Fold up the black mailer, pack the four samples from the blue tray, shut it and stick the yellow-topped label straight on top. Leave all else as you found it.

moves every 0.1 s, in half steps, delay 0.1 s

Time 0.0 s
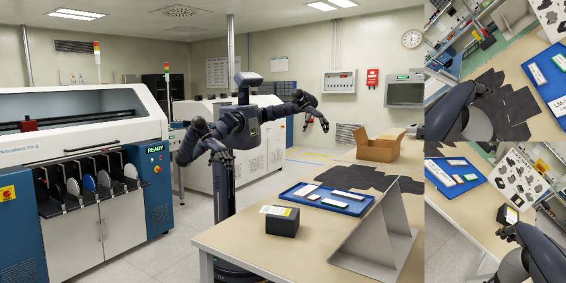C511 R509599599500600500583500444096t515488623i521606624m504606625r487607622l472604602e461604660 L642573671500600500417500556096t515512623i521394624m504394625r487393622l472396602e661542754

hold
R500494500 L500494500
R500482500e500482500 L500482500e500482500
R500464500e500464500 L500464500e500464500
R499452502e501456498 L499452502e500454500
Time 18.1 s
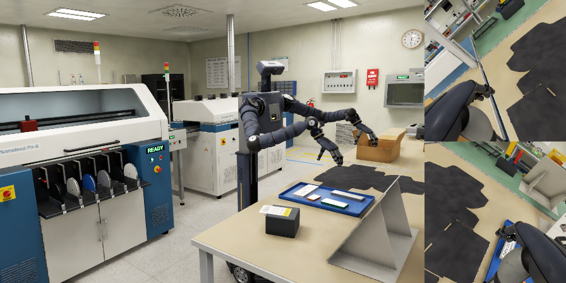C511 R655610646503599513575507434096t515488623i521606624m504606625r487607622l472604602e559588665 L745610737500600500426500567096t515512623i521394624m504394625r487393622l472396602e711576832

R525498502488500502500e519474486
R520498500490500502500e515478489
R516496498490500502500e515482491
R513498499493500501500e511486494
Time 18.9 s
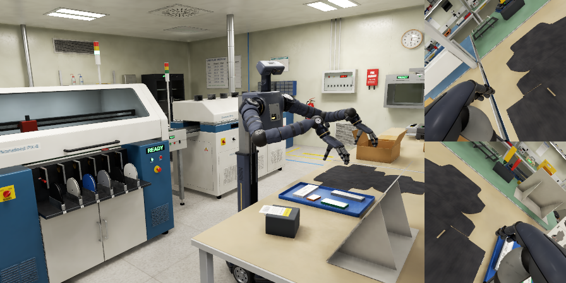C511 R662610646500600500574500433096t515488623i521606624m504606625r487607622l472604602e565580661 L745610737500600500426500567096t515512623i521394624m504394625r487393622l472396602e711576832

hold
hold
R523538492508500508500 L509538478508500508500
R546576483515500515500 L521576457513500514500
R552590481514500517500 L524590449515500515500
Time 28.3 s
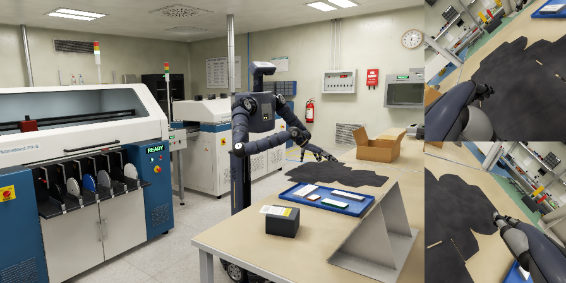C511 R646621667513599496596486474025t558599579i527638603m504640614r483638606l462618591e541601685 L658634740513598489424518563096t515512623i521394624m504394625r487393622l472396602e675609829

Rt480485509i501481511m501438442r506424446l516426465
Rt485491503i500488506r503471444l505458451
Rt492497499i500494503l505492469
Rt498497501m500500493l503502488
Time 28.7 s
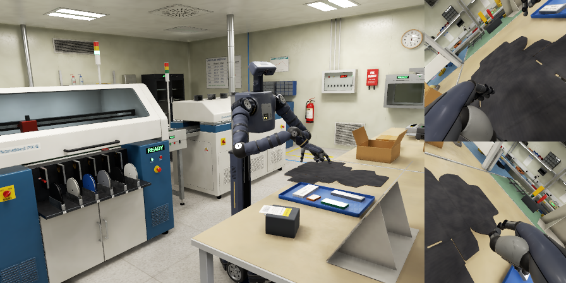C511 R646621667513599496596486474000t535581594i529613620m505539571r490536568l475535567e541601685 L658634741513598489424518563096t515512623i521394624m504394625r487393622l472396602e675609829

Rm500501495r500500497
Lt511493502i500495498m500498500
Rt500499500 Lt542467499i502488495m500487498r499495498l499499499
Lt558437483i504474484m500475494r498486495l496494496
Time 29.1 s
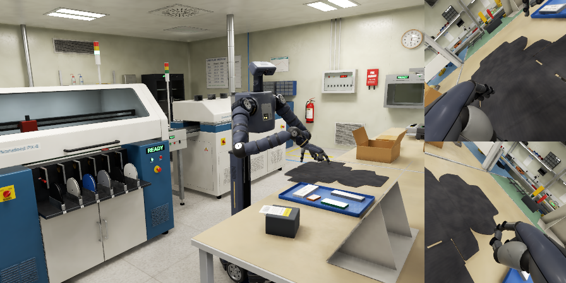C511 R646621667513599496596486474000t533579595i529610622m505540565r490537559l478537555e541601685 L658634741513598489424518563096t518511624i521393624m504394625r487393622l472396602e675609829

Lt543417463i505468475m501466486r497473485l492487490
Lt499417453i503478481m501473484r496471481l491485487
Lt479446468i502489489m500481485l493489489
Lt484477485i501495495m500490491r498490491l496494493
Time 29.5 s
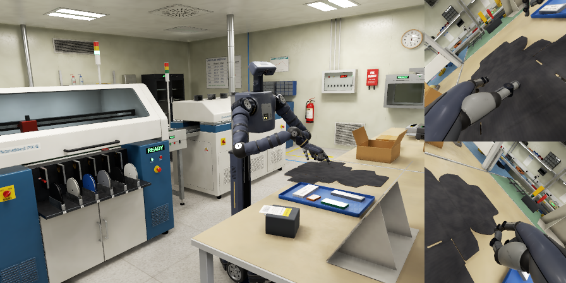C511 R646621667513599496596486474000t533578594i529610622m505540564r490537559l478537555e541601685 L658634741514598489424518563047t577422590i526363604m504357612r484366607l465385595e675609829

Lt491493497i501496495m500495495r499496495l497495495
R501500498 L500502500t495498500m500498498r500498497
R509504480514498493500 L494522493495500496500i500500499
R517506455529496482500 L487546486491502490500t498499499i500496495l500498497
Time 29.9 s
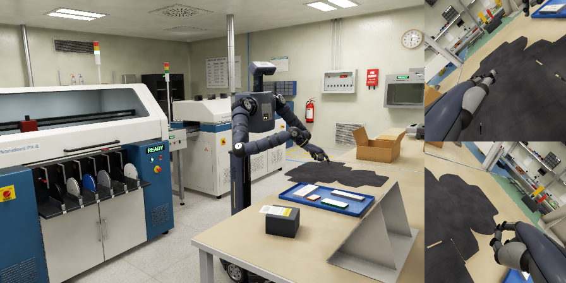C511 R646621667513599496596486474000t533578594i529610622m505540564r490537559l478537555e541601685 L658634740514598489424518563029t557397575i526360602m504347603r482356598l461379588e675609829

R522506442538496477500 L483558480488502486500
R524508438540496473500 L483562480488502486500
R525508441540496473500 L484562480488502486500e477514497
R525508446539496475500 L484562480488502486500i500501500e479514493
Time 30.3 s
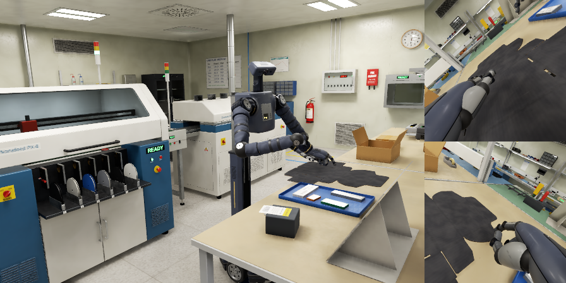C511 R651623657528593522594478473000t533578594i529610622m505540564r490537559l478537555e544600684 L656646736522596481427529562029t555396574i526359600m504346602r482355597l461377585e670613830

R526512454538494477500 L488556482488502486500e478514495
R526518465538492477500 L493552486489502489500i501497496e479512498
R526522480535490478500 L498542490491502492500e484510497
R522526494532490481500 L502534496491500492500e489508500
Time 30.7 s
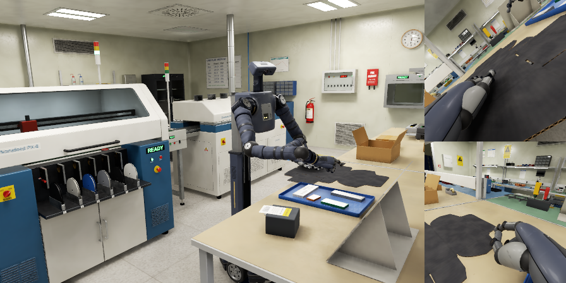C511 R657624648542576550590470469000t533578594i529610622m505540564r490537559l478537555e559599684 L653658732531591473431541560027t555396574i526362603m504346602r482355597l461377585e665616828

R517522501526492485500 L503528497491500490500i501497496
R508512501 L506522496488500486500t499499500i501498497
R503504499503498499500 L509520495486500481500m500499498r500500501
L511520494485500479500t500500501i501499498
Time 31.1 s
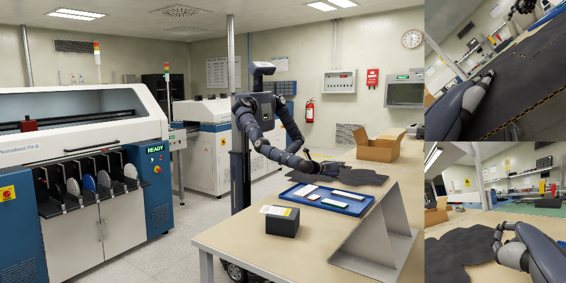C511 R661628648546560565589466469000t533578594i529610622m505540564r490537559l478537555e571595684 L654662730539585464436553556030t555396574i526357597m504346602r482355597l460377585e662618828

L514518493484500480500t500500501i502500498m500501500r500501501
L516516494484500480500t501501501i502500498m500501502r500500499
L517516492484500480500t502501501i502503501
L517516492484500480500t501501501i502500498r500501501
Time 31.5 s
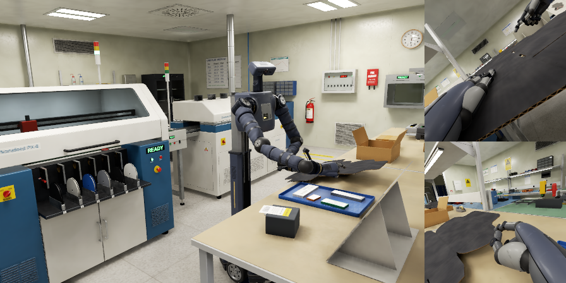C511 R661628648546560565589466470000t533578594i529610622m505540564r490537559l478537555e572594684 L657664728552571453446570547030t556396574i526356596m504346600r482354596l461377585e659619826

L514512493487500484500m500502502l499500501e492502479
L510510496495500491500t499500501i502501498m500503503
Lt500501501i501501500m501502502r500502503
Li499499501l500502502
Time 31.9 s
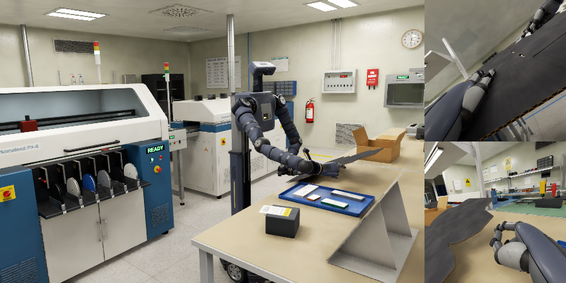C511 R661628648546560565589466469000t533578594i529610622m505540564r490537559l478537555e572594683 L658664726560559446455580539030t556396574i528356594m504345601r482354596l460376585e657620823

Lt500501501i499497499m501502502r500503503
Li499501502r500502502
Lt500501501i499502503m500502502r500502503l500501500
R503504497 Lt499500501
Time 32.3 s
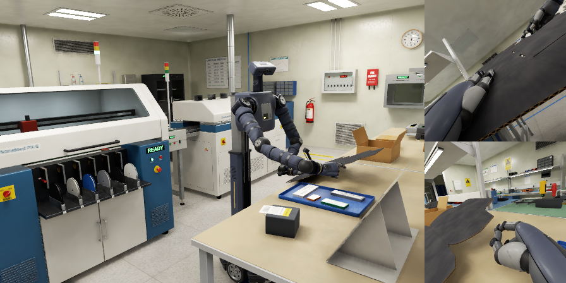C511 R661628648546560565589466470000t533578594i529610622m505540564r490537559l478537555e572594683 L659664727560559446455581539031t555396574i527355594m504346601r482355597l460377585e658620823

Lt501501501m500503503r500502503
Lr500505505l500501501
Lt501501501i500501501r501506506
Lt500500501i500501501m501503504r500504504
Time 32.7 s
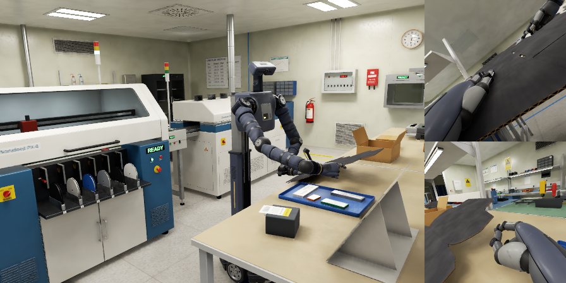C511 R661628648546560565589466470000t533578594i529610622m505540564r490537559l478537555e573594683 L658664726560559446455581539030t554396574i527356596m504347601r482355598l460378585e658620823

R503502499 Lr500502501l500501501
R517508512 L507512499t501501501
R535514526 Lt501501501m501502502
R544520534 L509512499504498502500r501501502l500500501
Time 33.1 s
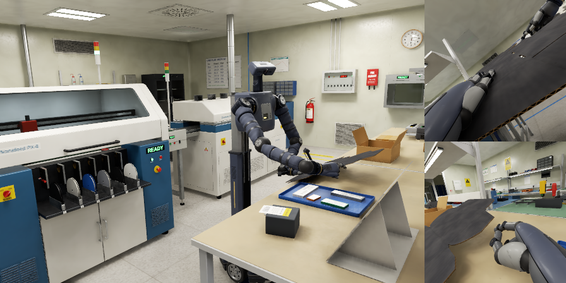C511 R662628649546560565589466469000t533578594i529610622m505540564r490537559l478537555e573594684 L658664726560559446455581539029t555396575i526356597m504347602r482356597l460378585e657620823

R548524536 Lr501501501
R549524538 Lr501502503
R548516540 L509510499506498502500l500500501
R532506527497500497500 L506510502513498510500r500503503
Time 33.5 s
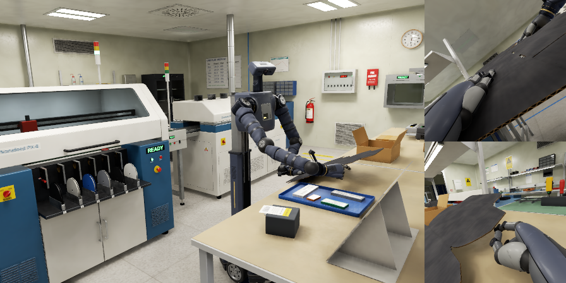C511 R672633657546560565589466470000t533578594i529610622m505540564r490537559l478537555e579596688 L658664726560559446455581538030t555396575i527356596m504346601r482355597l460377585e657620823

R512498507493500491500 L499508506520498519500i500501502l500499500
R499494497492500488500 L497508507524500525500m500503504l501502502
R496496498492498488500 L496508509528500527500i500501502r500503504l501503503
R494498499492498488500i500501500 L495506511529500530500t501501500i500504504r500502503l500500499
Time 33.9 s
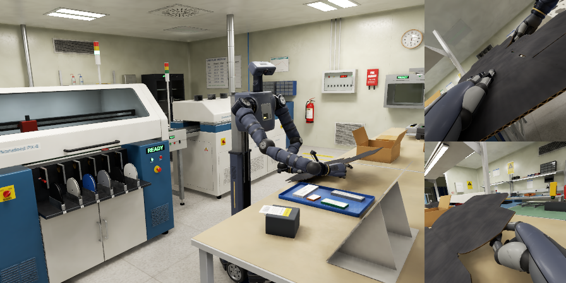C511 R676633661549560563587460471000t533578594i529609622m505540564r490537559l478537555e579599691 L657664728553570452447572546031t555396575i527355596m504346601r482355596l460377586e659619826

R492500503492500488500 L493508510530500532500i500505505r500503504e518490508
R489500506492500488500i500501499 L493510512531500535500i500506505e520490504
R486498507489496489500i501501499 L493510512533500536500t500500501i500502501l500499498e516492503
R480482502478484495500i501500499 L496514509526500526500t501500501i500506505l500499498e511494500
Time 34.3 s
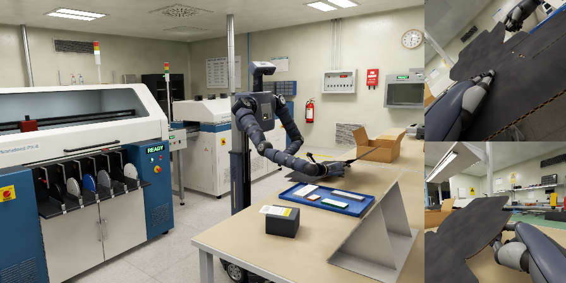C511 R674632662554559560583450475000t533578595i528610622m505540564r490537559l478537555e576602693 L654662730539585465436552556031t555396574i527356597m504346601r482355597l460378586e662618828

R477462499463472500500t500500499 L499518506515500515500i500502501r500504504
R475456498455466503500i500499500 Lt501501500i500506505m501503504l500499498
R476458501455464503500i500499501 Li500503501l500499497
R476462505455462503500t500501499i500499501 Li500506504m501503503r500504505l500500497
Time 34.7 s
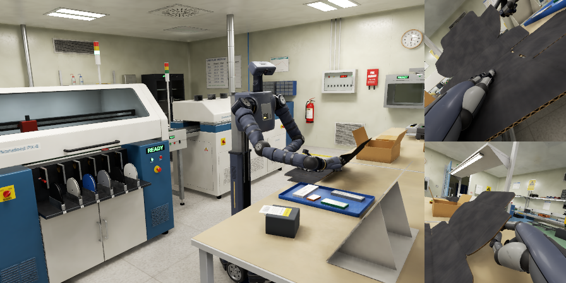C511 R668626662545573552584446503000t533577595i529610621m505540564r490537559l478537555e573600689 L653662731532590472432543559031t556396575i527356596m504345600r482354596l460377586e663617828

R479464508457460504500 Lt502501500i500504501m500505506l500502499
R482468516460458507500i501501500 Lt504501501i501501499r500506506l500501498
R484472522463458510500 Li500502502m500506506r500505506l500500501
R486478529464458517500i501502499 Li500502503m500506506r500506507l500500502
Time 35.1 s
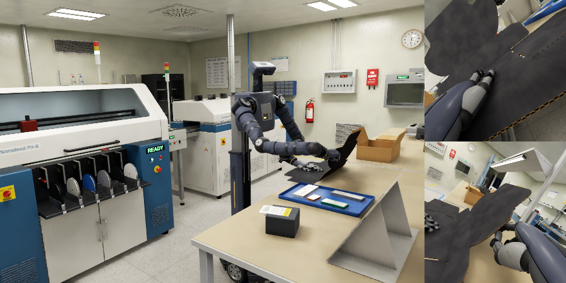C511 R662619663529589536579456544000t533578594i528608622m505540564r490537559l478537555e573593683 L653662731532591472432542559031t556396574i527356594m504345600r482354596l460378583e663617828

R484484537466462523500i501502499 Lt501501501i500502504m500506506
R483500551466472525500 Lm500506505r500506506
R478516562468482525500 Li500503504m500507506
R475536563477496527500 Lt502501501m500506504r500506507l500501502
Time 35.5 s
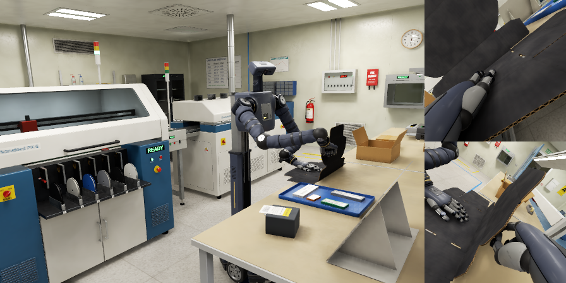C511 R658616671507598516567483572000t532578594i528610622m505540564r490537559l478537555e574589680 L653662731532591472432543559031t557396574i527356595m505345600r482354596l460377584e663617828

R474550556490508528500i502501499 Lr500507508
R477560544502518527500 Lt500501502i500504505m500506506l500501502
R479562534507524525500i502500500e480524511 Lt498501502r500507507
R484560528510526522500 Lm500506507
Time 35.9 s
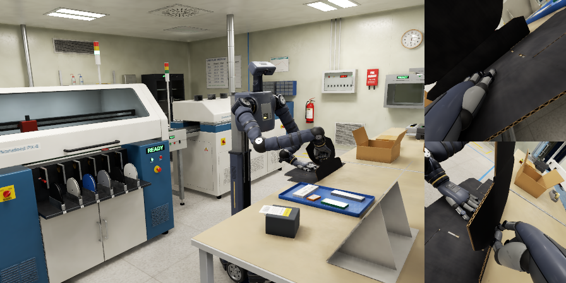C511 R651625683487599507571504570000t532578594i528611620m505540564r490537559l478537555e570594683 L653662732532591472432542560031t557396574i527356595m504346599r482354596l460377585e663617828

R489554521511526520500 Lt499500501i500502504m500506507r500508508
R495536513506516511500i501497501 Lt499500501i500503504m500506507
R499514502 Li500505506m500506508r501508508
R510490487492484494500
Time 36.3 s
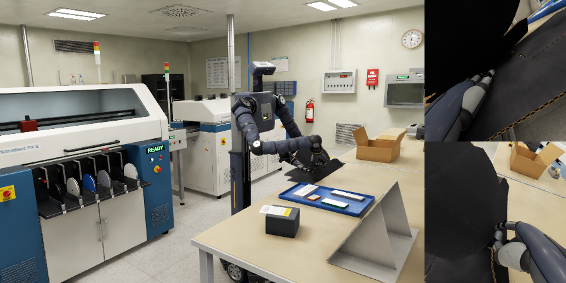C511 R648634689477596517582509557000t532578594i529614620m505540564r490537559l478537555e567598685 L653662731532591472432542560031t556396574i527355595m504346600r482354596l460377585e663617828

R523468471485468485500 Lm501505506r501508509l500500501
R531452459484464480500i500495502 Lm501507508r501508509
R533448453487468479500i500495502 Lt498500501
R529456452493476482500 Lm500508508
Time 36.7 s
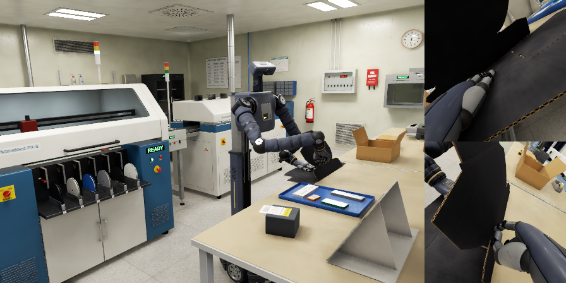C511 R652628683485599506572506569000t532578594i529610621m505540564r490537559l478537555e571594683 L653662731532590472432543560031t556396574i527356596m504346601r482355597l460377585e663617828

R525464452501484483500i500498501 Lt498500501l500500499
R520474452509492484500 Lt497499501
R516482452513498486500i500501500 Lm500508508r501509509
R512490455516504487500 Lt498500500m501508509l500500501
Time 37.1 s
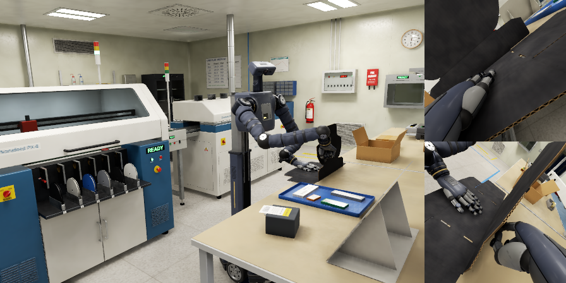C511 R657620673498600505562497578000t532578594i529607622m505540564r490537559l478537555e577587680 L653661731532590472432543560031t555396575i527356596m504346601r482355597l460377585e663617828

R508496460515510489500i500502499 Lt499500500i500505505m501509509l500500501
R505502463513514490500
R501506466513514490500 Li500505505l500499499
R497510466513518490500 Lm500509510l500499498
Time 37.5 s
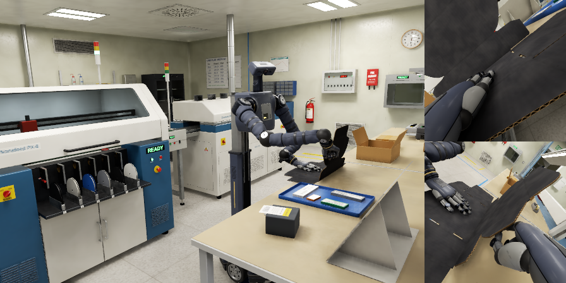C511 R659618664507598516566483573000t532578594i529609622m505540564r490537559l478537555e579584679 L653661731532590472432543559030t554396575i527356596m505346601r482355597l460377585e663617828

R493512465511522489500 Lt498500500
R478514460508522492500 Li499505506
R463514454503522493500 Lt501500500l500499499
R458514452501524494500
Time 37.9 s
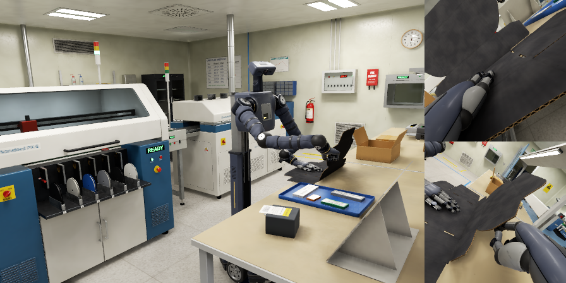C511 R657620657517596522575473561000t532578594i529609621m505540564r490537559l478537555e574587679 L653661731532590472432543559030t552396575i527356596m505346602r482355598l460377586e663617828

R459514454500522496500 Lt501500500
R475510472499514497500 Lt498500500l499498497
R494504489 Lt499500500l500499498
R503502497 Lr501508508
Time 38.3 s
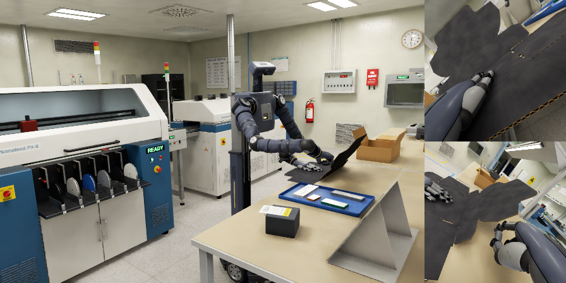C511 R649622648524595519582469549000t532578594i529609621m505540564r490537559l478537555e564591678 L653661731532590472432543559029t553395575i527356596m504346602r482355598l460376584e663617828

Lt502500500l500499498
Lt500499500l499499498
Lt501500500i500506505m500510510l500499499
Lt502501500l500499499
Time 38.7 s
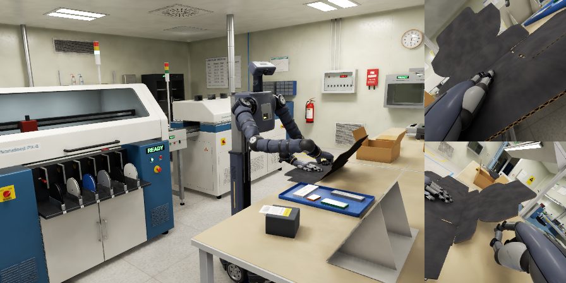C511 R649622648524595519582469549000t532578594i529609621m505540564r490537559l478537555e564591678 L653661731532590472432543560029t554395574i527356596m504346602r482355597l460377586e663617828

R504504500 Lt499500500i500506506
Lt501500500i500505505l499498497
hold
Li500505506
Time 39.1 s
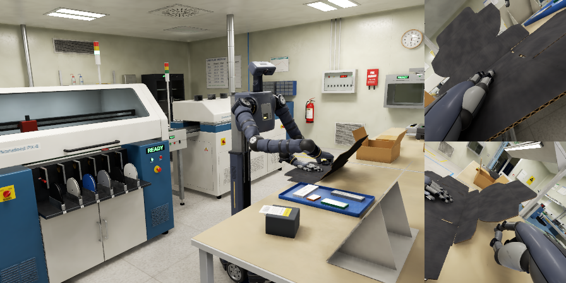C511 R649623648524595519582469549000t532578594i529609621m505540564r490537559l478537555e564591678 L653661731533590472432543559029t555396574i527357596m504346602r482355598l460376584e663617828

hold
R487506510501504498500 L500516504
R458516538500510496500 L503506503507500509500i499506506
R431522560501514494500e375556534 L503496503506500507500
R416524575501516492500 L501478509511502511500r501506506
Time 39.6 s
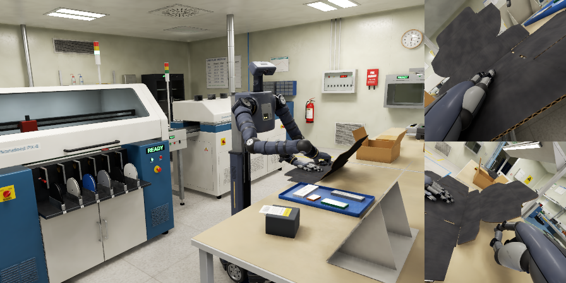C511 R645624652526595518583468546000t532578594i529609621m505540564r490537559l478537555e556596681 L653661731532590471432543560028t555396574i527358598m505348603r483357599l460376584e663617828

R410528588502518490500 L497456518519504521500
R413532602504518486500 L496438524523506527500i500498498m500506505r500501500e534478501
R420536612506514481500 L495428526527508529500i501496496m500497497r499494494e539472495
R430542618508512477500 L513430525528522525500i501495496m500492492
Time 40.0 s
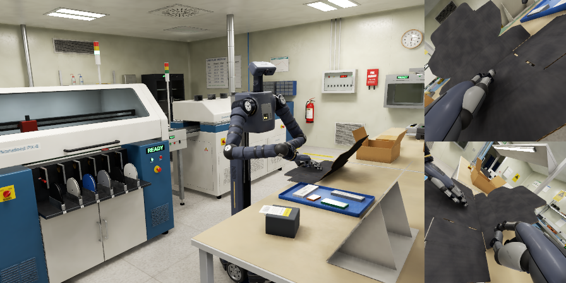C511 R627630671536592514586461534000t532578594i529609621m505540564r490537559l478537555e524605694 L652652735521596481430528565022t555396574i526362602m505356612r483363605l460376584e668614829

R439546622509510473500 L546440524527542518500i500497497m500491491r499495495l500499499
R446548623509508473500 L573446522525554513500
R450546622509508473500 L584448518523556512500
R462548621508508475500 L583448514523558512500i500501500
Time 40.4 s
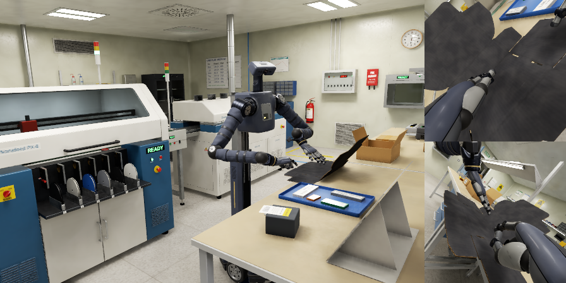C511 R613639697554583516579444525000t532578594i529609621m505540564r490537559l478537555e503610723 L660639741504600498449504586028t556396574i526358599m505347603r482356598l460376584e683601834

R479554615507508479500 L581448508521558511500i500501500
R499558610505508483500 L564458503516544509500i501497496
R514560604506510485500 L533480499507520505500i501495494
R517546579504508491500e520502570 L509496499
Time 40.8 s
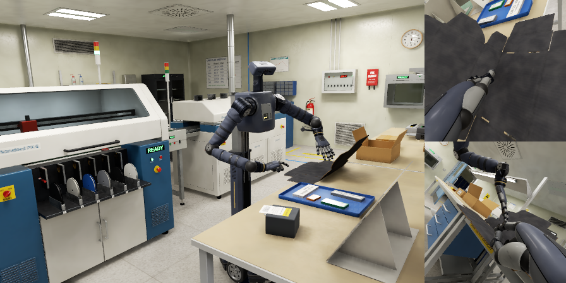C511 R608650723568572515570430516000t532578594i529609621m505540564r490537559l478537555e500611755 L675628744499599514487486598027t556396574i526362603m505347602r482355598l460375583e696583838

R508522538e506500522
Re498500499
Li500501500
R501500498 Li500497496
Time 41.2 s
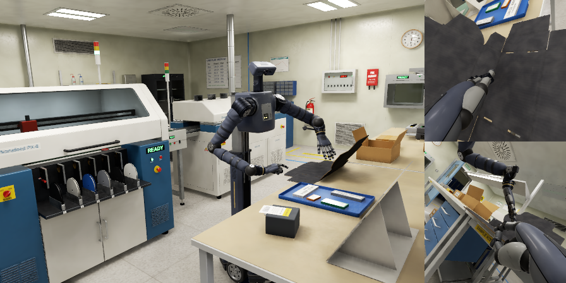C511 R611656733572568513567427512000t532578594i529609621m505540564r490537559l478537555e503611764 L676628744498599514489486598028t556396574i527359600m505347602r482355598l460375583e696583838

hold
hold
R499498502 L499500502
R497498501
